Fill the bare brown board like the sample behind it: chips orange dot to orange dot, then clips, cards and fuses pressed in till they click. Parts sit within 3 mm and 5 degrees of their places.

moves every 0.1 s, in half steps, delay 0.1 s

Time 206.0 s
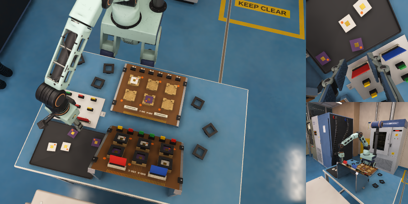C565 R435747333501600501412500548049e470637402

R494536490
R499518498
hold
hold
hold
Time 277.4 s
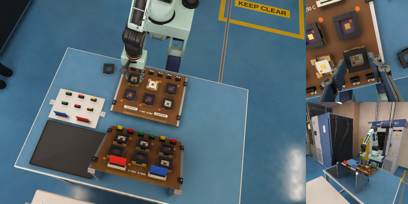C565 R497749395500600500402500522051e517612448

R500516500
R500518500
R500516500
R500518500
R500522500
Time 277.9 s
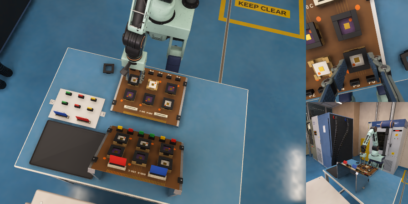C565 R497751395500600500402500522051e516613446

hold
hold
hold
R498508501
R498502501
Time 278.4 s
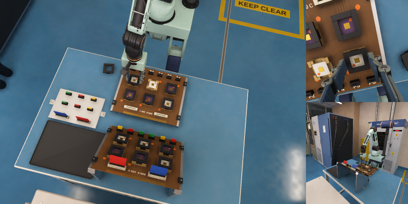C565 R497752395500600499402500522051e516613446

R498498501
R498494501
hold
hold
R498496501500500500515
hold
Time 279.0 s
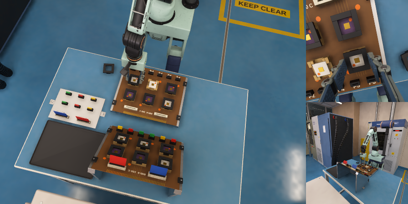C565 R497752395500600499403500522051e516613446

R498498501
R499498498
R500484500
R493468505500498500500
R467464520500492500500
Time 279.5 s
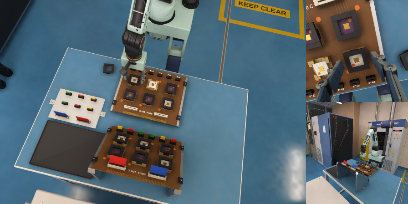C565 R497750395500600499403500522066e516612447

R435472537500488500500
R406490556502484499500
R390508564503482501500
R395528560501482502500
R411540552501484502500
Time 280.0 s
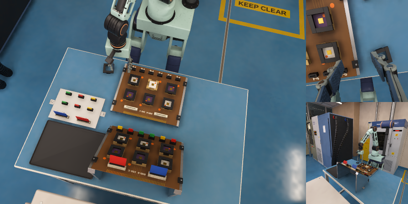C565 R478746406501600500401501510066e512611454

R445540534501488502500
R474536515501492502500
R493520505
hold
R502500499
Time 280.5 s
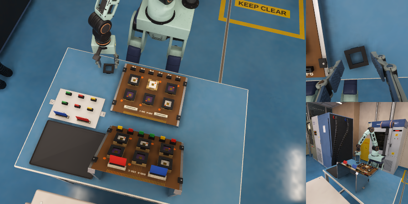C565 R465754414501600500400501501066e503614450

hold
hold
hold
R500514500
R500526500
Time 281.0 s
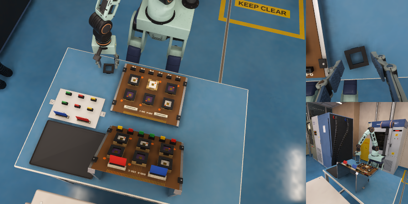C565 R465754414500600500400500501066e503614450

R502528499
R501520497
R500510500
hold
hold
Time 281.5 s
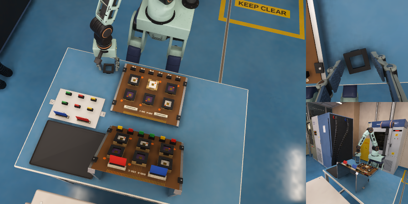C565 R465760413500600500400500501066e500616446

R500500500500500500476
hold
hold
hold
hold
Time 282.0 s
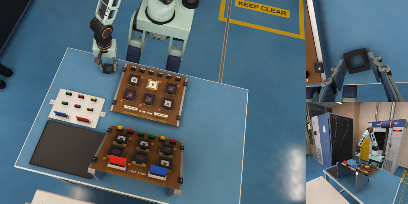C565 R465760413500600500400500501051e500616446

hold
hold
hold
R502486499
R506468498500502500500
R526444489500504500500
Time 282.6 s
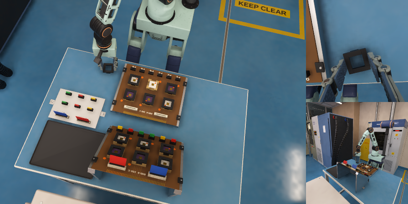C565 R465758413500600500400500501051e501616447

R551430477500506500500
R584436463500508500500
R606452452502512499500
R617466448501512497500
R622474445499512498500
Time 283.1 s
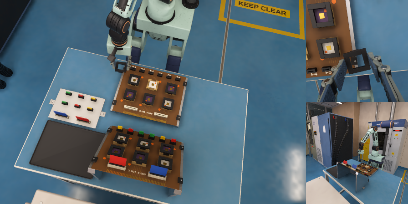C565 R485743405499600500400499509051e515610457

R624482445499512498500
R619492447498512496500
R602516454500512496500
R579538466500510496500
R546544479498506496500
